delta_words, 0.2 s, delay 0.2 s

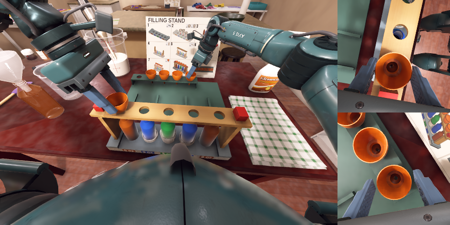R 115 307 531, -31 94 14, 43 0 90, 63. L -132 195 208, 35 93 -4, -9 -1 -100, 55. Base. Head 5 50. Camera 394, 0 76 65, 100 0 0

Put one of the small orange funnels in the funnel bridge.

R down 11 near 1 close 11 L right 0 open 15 B500500500
